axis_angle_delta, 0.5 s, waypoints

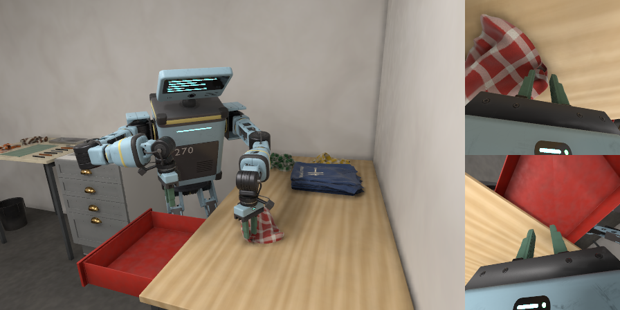R 494 -194 985, 1 0 -100, -99 -12 -1, 30. L 636 63 861, 1 0 -100, 38 -92 0, 30. Base. Camera 1502 -316 1448, -90 34 -29, 36 93 -5

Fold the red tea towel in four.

right position: 0.0 0.0 0.0
left position: 0.0 0.0 1.6; rotation: -0.65 0.27 -0.71 0.3; gripper: 3.0
base: 0.0 0.0 0.0
